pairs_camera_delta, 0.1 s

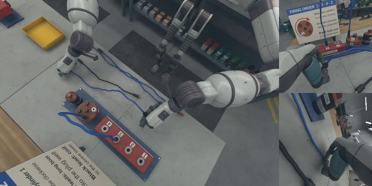R -456 -154 770, -57 -3 82, -52 79 -32, 3, tips 24 41 133, 27 73 135, 9 56 79. L 30 114 631, -36 14 92, 54 -77 33, 5, tips 24 -40 133, 27 -75 135, 9 -56 78. Base. Camera 719, 8 -33 -94

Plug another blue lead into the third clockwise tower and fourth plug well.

R: position x=+0 y=-1 z=-2 grip=-3 thumb thumb_x=+1 thumb_y=+5 thumb_z=-2 index index_x=+1 index_y=-5 index_z=-2 middle middle_x=+0 middle_y=+0 middle_z=+0 | L: position x=-18 y=-17 z=-12 rotation rx=+5.2 ry=-7.9 rz=+3.3 grip=-5 thumb thumb_x=+1 thumb_y=-12 thumb_z=-4 index index_x=+2 index_y=+12 index_z=-5 middle middle_x=+0 middle_y=+0 middle_z=+0 | base forward=+0 left=+0 turn_left=+0.0
